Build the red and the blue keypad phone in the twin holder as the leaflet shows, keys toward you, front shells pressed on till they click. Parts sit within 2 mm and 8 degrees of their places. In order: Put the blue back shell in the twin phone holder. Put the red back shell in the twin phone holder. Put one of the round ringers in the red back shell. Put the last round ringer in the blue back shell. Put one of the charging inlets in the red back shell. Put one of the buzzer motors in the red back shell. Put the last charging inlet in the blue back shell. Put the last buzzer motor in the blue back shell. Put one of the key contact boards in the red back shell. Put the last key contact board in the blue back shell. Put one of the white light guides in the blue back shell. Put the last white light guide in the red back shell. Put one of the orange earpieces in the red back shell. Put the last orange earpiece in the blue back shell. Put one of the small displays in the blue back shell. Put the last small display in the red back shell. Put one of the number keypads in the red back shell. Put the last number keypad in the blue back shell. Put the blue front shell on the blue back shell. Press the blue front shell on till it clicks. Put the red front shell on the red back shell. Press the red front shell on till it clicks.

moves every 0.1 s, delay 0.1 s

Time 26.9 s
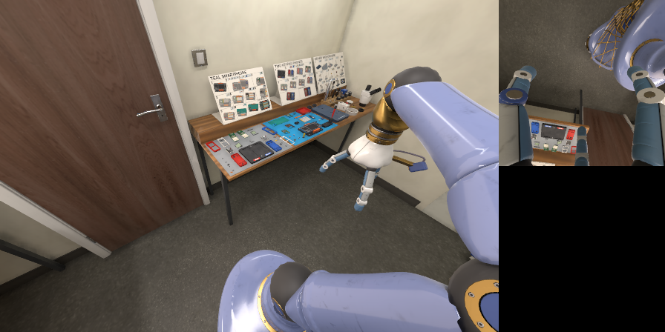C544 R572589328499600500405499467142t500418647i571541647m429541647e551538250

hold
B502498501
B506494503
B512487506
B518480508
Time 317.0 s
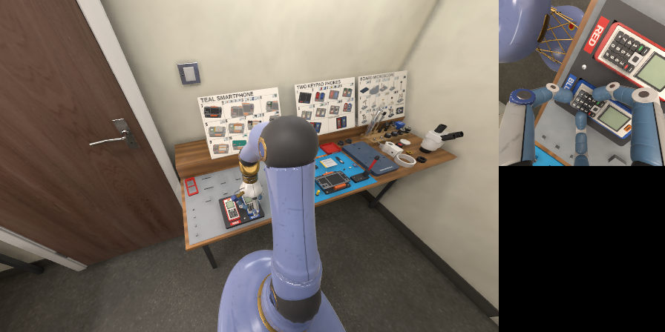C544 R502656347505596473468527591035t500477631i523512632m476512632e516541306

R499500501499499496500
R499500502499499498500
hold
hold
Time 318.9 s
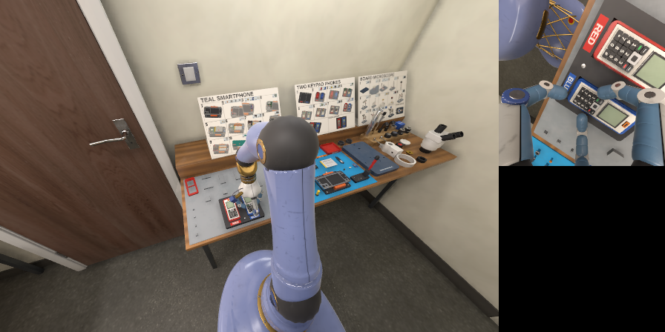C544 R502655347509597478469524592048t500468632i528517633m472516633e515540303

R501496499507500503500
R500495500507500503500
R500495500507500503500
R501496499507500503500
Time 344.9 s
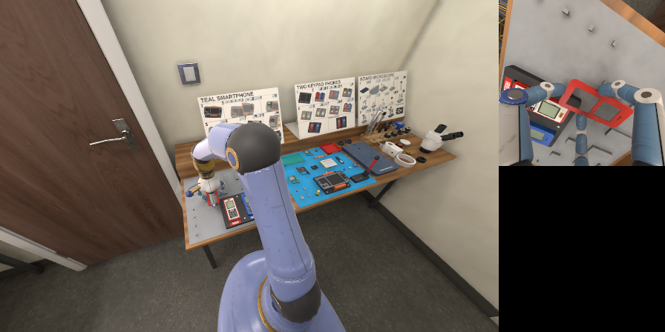C544 R459652356500600494468506595055t500465640i530518638m469517638e502545308

R499496499505500500500i494498499
hold
hold
R509496495500499500500
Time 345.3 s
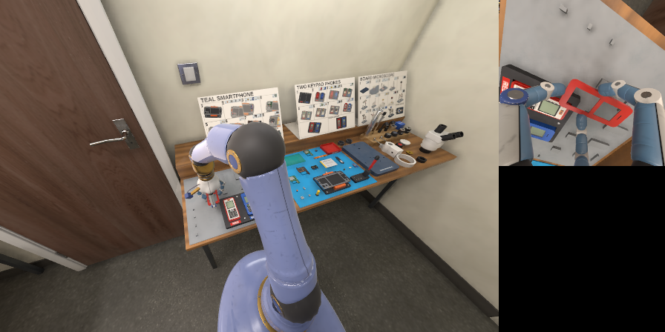C544 R459651356500600500468500595055t500465640i531518639m469518639e503543304

R519492488
R530492480
R536497476500499500500m507498498
R537504476
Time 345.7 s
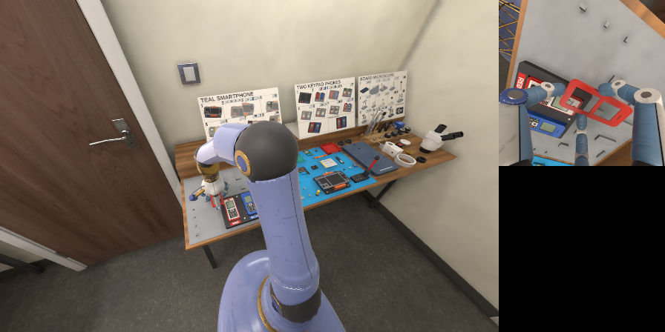C544 R466649352500600501467499595055t500465640i531518639m469518639e508539299

R534509478500499499500
R524512484
R516512490
R507508496
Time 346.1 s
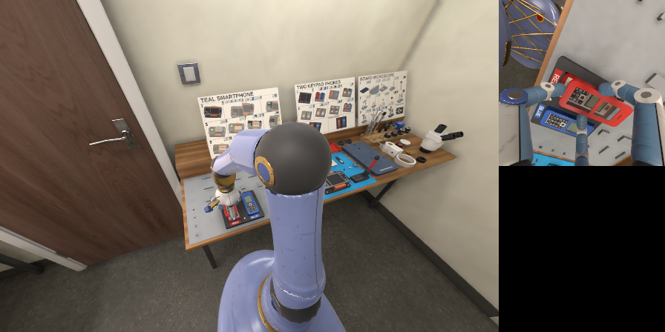C544 R480652343500600501466499594055t500465640i531518639m469518639e514536291

hold
Rt500503499
R500499500
R500500500
R500505500501500501500
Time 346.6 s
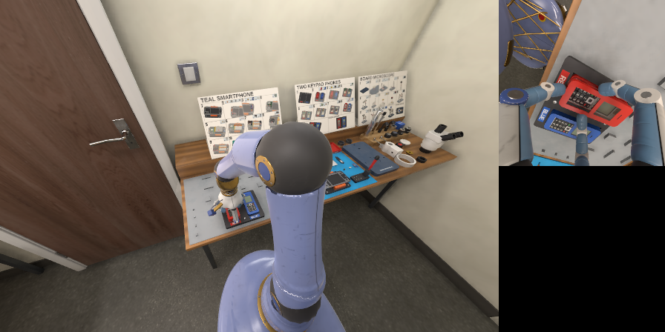C544 R482654342500600501466499594055t500465640i531518639m469518639e514536291

R501509500501501502500
R501507500
Rm507498498
Ri493498498
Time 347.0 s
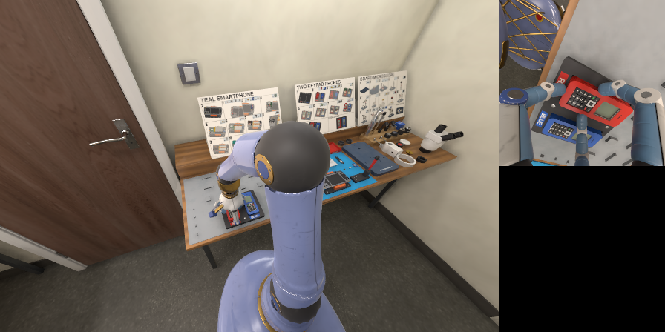C544 R482656342499600502467498594055t500465639i531518639m469518639e514536292

hold
Ri495498499m505498499
Rt500501500i498499500m502499500
R500500500t500499501i500500501m500500501
R500495500i501501502m499501502
R500490500499500499500
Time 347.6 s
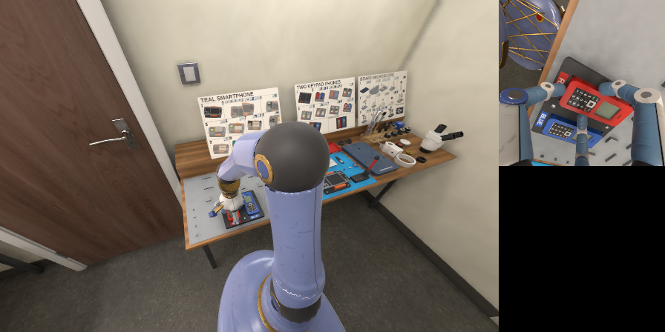C544 R482656342499600502467498594056t500465640i532518640m468519639e514536292

R500485500t500500501
R500484501499500499500t500499501
R500489501
hold
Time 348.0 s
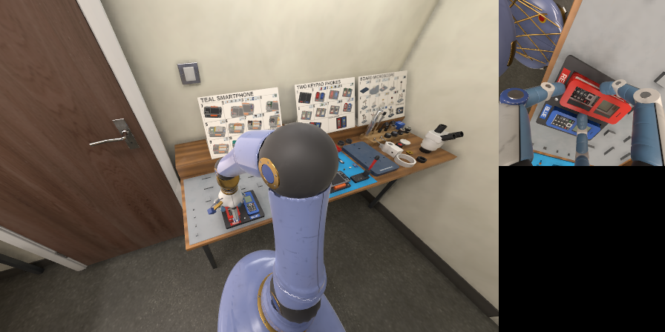C544 R482651342500600501467499594059t500464641i533519641m467519641e515535290

R500500500
hold
hold
hold
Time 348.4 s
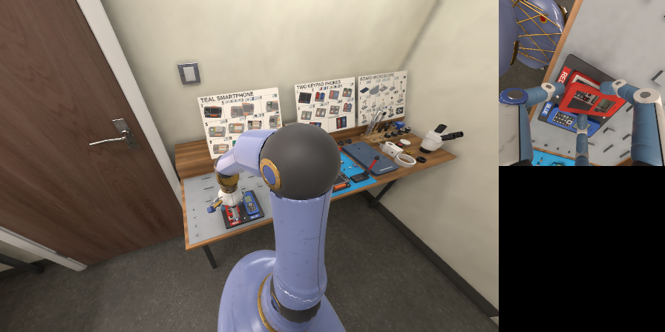C544 R482650342500600500467500594059t500463641i533519641m467519641e515535289

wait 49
R500503500
R500507500
R500509500500499500500
R500510499
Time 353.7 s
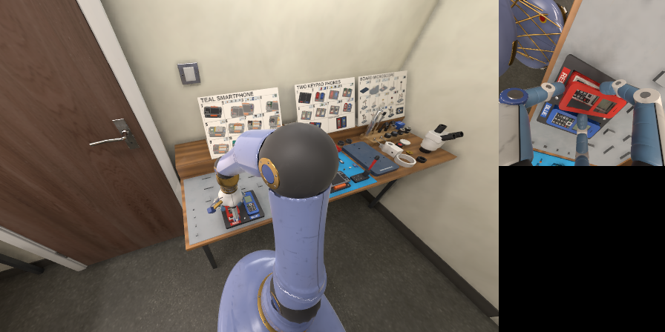C544 R482651342500600500467500594059t500463641i533519641m467519641e515535290

R500509499
R500507500
R500504501500500501500
hold
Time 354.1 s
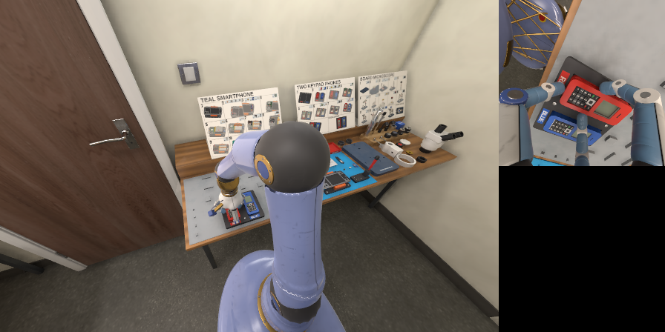C544 R482655342500600500466500594059t500463641i533519641m467519641e514536292

hold
hold
Rt500496505i503502505m497502505
hold
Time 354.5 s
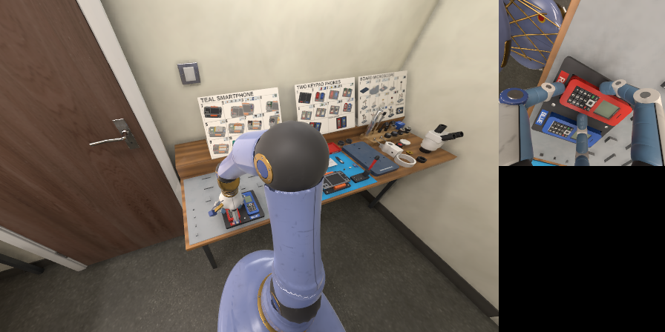C544 R482656342499600500466500594059t500463642i533519641m467519641e514536293

Ri502501503
Rt500496502i502501501m499500501
hold
Rt500495501m498501500
R501502499t500494501
R501501499i502501501
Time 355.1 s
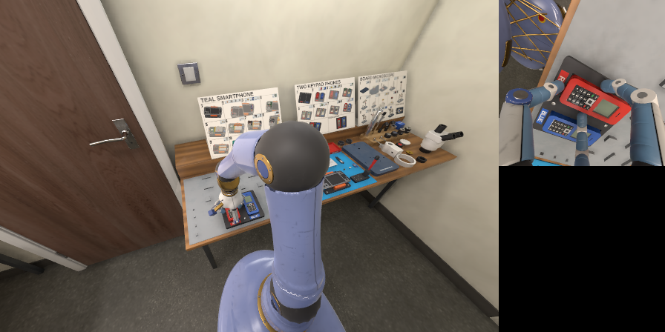C544 R482655342499600500466500594064t500461646i535520645m465521645e514536293

R500499499m498501501
R500495500t500496501m499500500
R500489500t500499500m501500500
R500486500500500499500t500502500m501500500
